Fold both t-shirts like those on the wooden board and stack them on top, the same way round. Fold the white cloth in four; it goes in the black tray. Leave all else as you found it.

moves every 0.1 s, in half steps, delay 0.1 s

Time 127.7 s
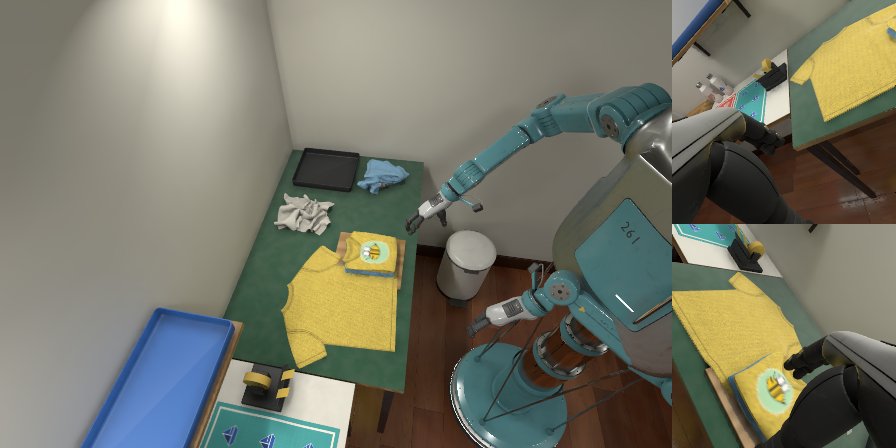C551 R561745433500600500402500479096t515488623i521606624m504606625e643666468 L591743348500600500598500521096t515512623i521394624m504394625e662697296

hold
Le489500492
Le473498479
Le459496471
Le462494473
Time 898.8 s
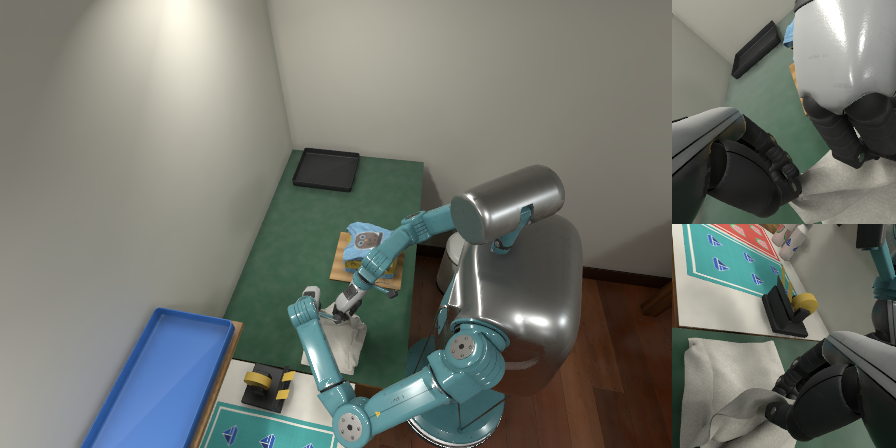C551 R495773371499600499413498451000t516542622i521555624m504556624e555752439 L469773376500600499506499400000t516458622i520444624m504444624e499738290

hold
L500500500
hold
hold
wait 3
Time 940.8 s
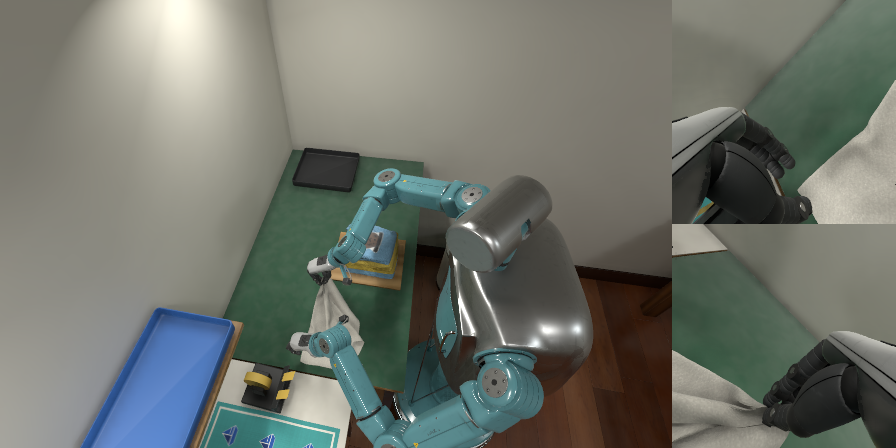C551 R472776404500600501402500518000t515537625i523549625m505549627e532727464 L461785348501600500596499473032t515477624i521430626m504430625e522752279

L486532506500494500500
L493534501
L497532500500498500500
L499530499
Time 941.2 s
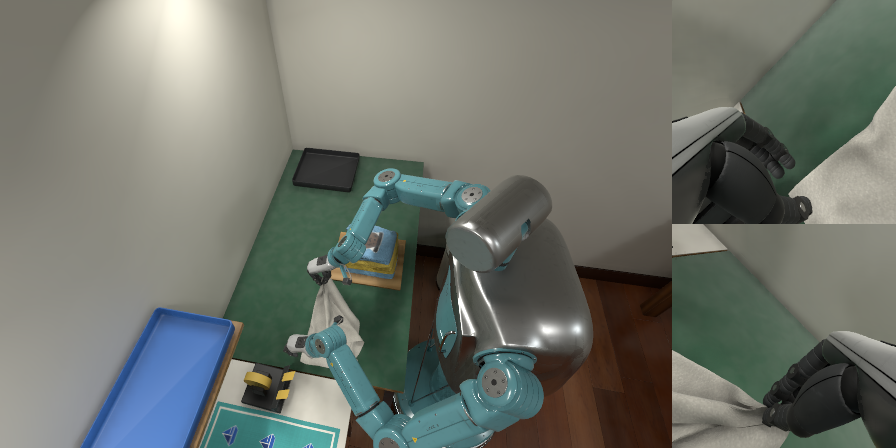C551 R472776404500600501402500518000t515537625i523549625m505549627e532727464 L459791348501600500597499476032t515477624i521430626m504430625e522753283

L499524501e503502500
L500518500e501500499
L500510500
hold
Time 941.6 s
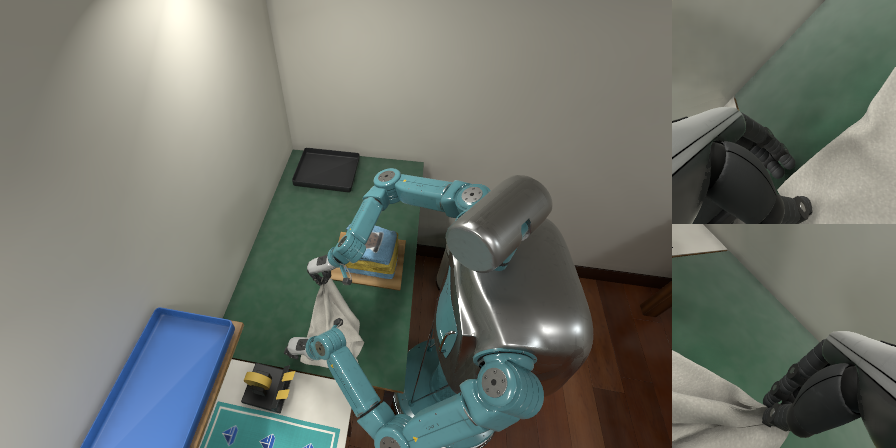C551 R472776404500600501402500518000t515537625i523549625m505549627e532727464 L458796348502600500597498477032t515477624i521430626m504430625e523754283

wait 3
L500502500
L500506500
L500508500
L500506500
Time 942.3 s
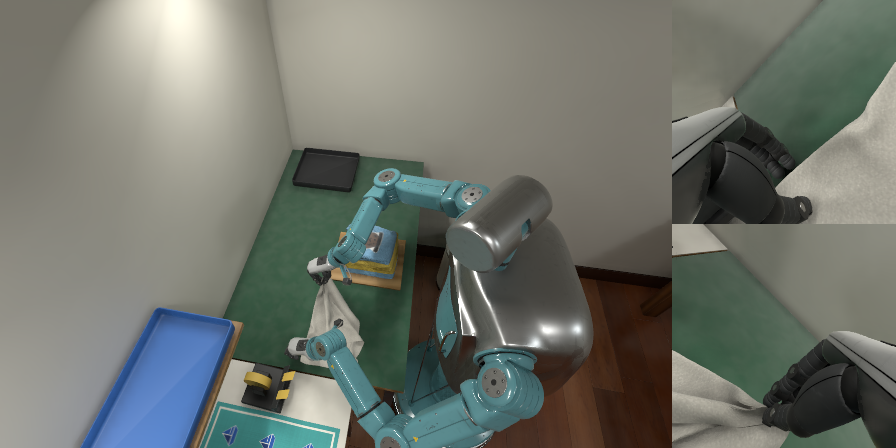C551 R472776404500600501402500518000t515537625i523549625m505549627e532727464 L458797348501600500597498477032t515477624i521430626m504430625e524755283

L500506500
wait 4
Lt500499501
Li501499500
hold
Lt500499500
L500508497
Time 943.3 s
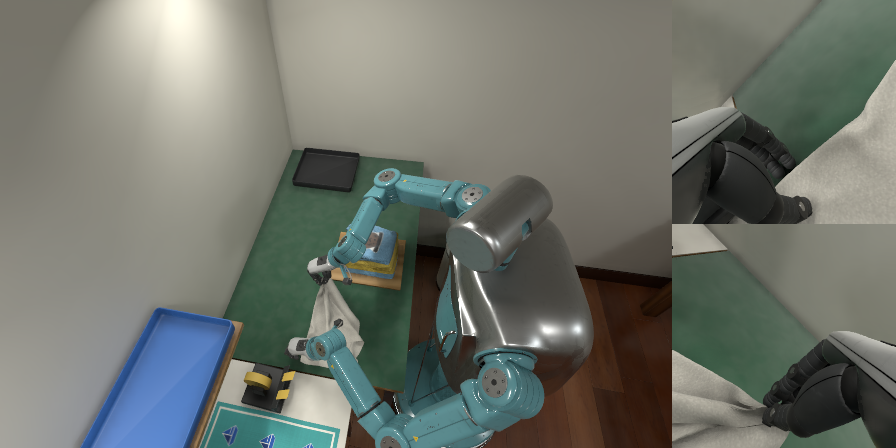C551 R472776404500600501402500518000t515537625i523549625m505549627e532727464 L458797349502600500597498477032t515477625i522429626m504430625e524755283

Lt500498500i499502500m500502501
Lt500497500
L501506499t500496500i500503500m500502500
Lt500495499i500503499
Lt501491498i500505499m500503499
L500506497t501496499i500501500m500501500
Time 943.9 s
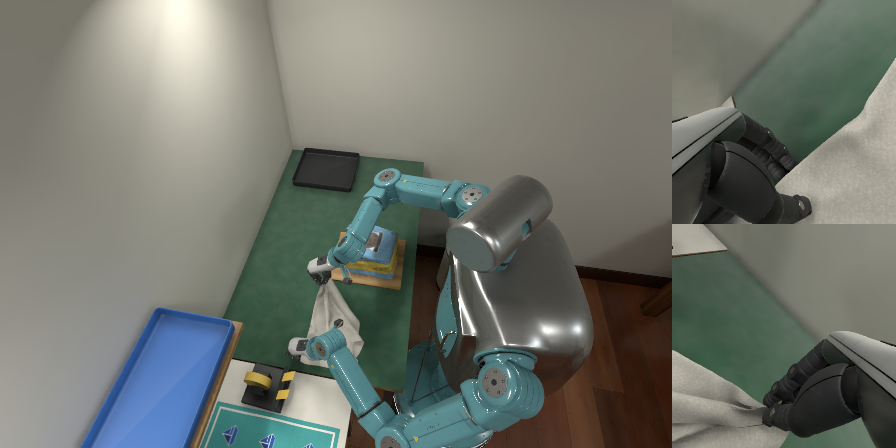C551 R472776404500600501402500518000t515537625i523549625m505549627e532727464 L459797349502600500597498477028t515476625i521432625m504432625e524755283

Lt501492498i500503499m500502499
Lt501488497i500506499m500503499
Lt501485496i500508498m500504499
hold
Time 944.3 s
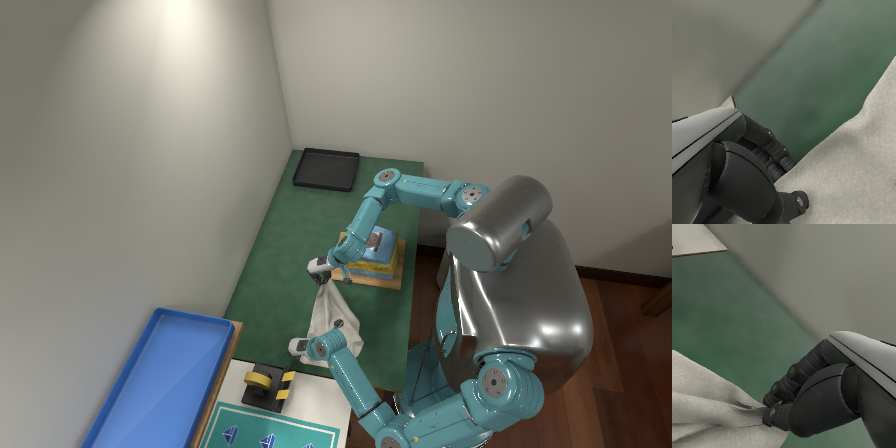C551 R472776404500600501402500518000t515537625i523549625m505549627e532727464 L459797348502600500597498477018t516469623i521437624m504435624e524755283

L500504500t501492498i500504499m500503499
Li500503499m500503499
L501504499t500497500
L501506499t500499500m500502500
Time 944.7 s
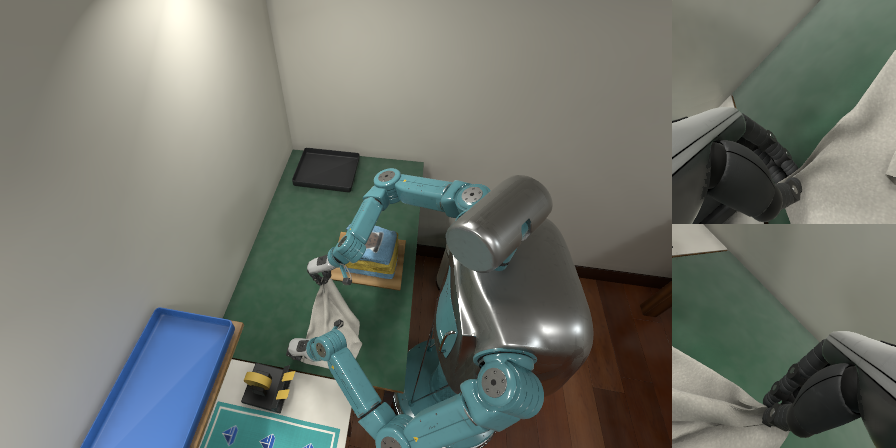C551 R472776404500600501402500518000t515537625i523549625m505549627e532727464 L459798348501600500597499477003t516458621i521442623m504439623e524755283

Lt500501501i500502500m500501501
Lt499503502i500500501m500500501
Lt499502501
Lt499500500i499502500m500501500
Lt500498500i499503500m500502500
Lt500494498i499506498m500503499
Lt500493498i500506498m500503499
L503506497t501493498i500507498m500503499
hold
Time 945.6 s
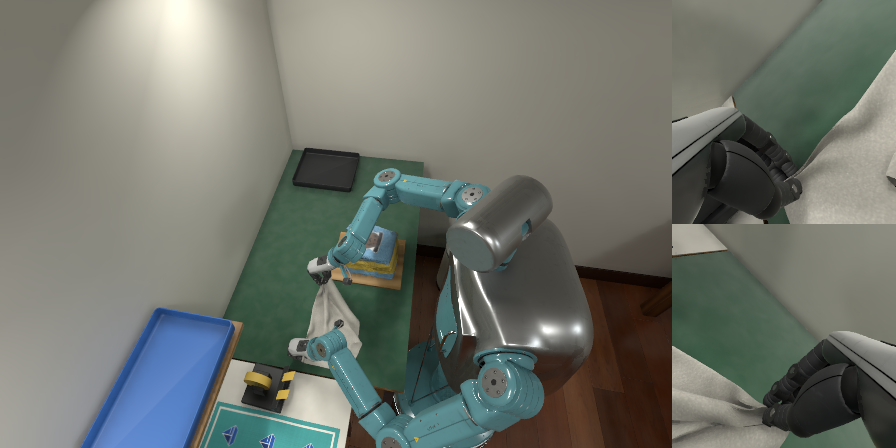C551 R472776404500600501402500518000t515537625i523549625m505549627e532727464 L459797348501600500597499477001t516458622i521443624m504442624e524755283

L504508499t500493498
Lt500492497m500503499
Li500508497
hold
L504506499
hold
hold
L501508499t500492497
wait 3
L503498500
L504488499
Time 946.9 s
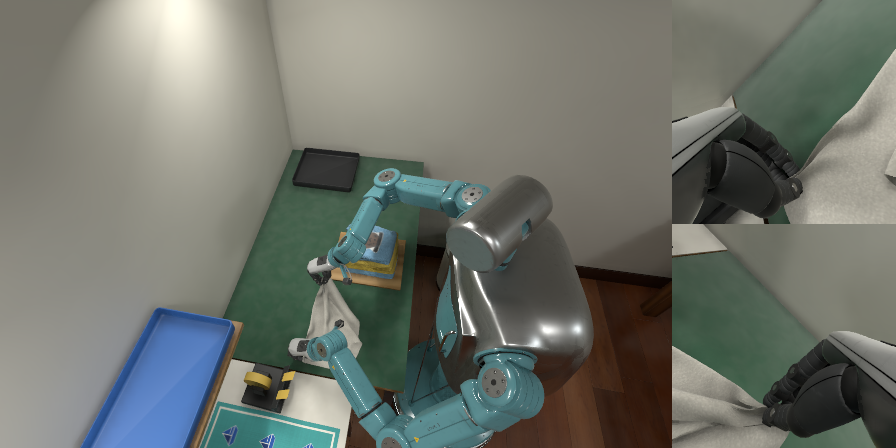C551 R472776404500600501402500518000t515537625i523549625m505549627e532727464 L459797348501600500597499477001t517458622i521443624m504442624e524755283

L501480499
L500474500m500503499
L499474501
L499478501
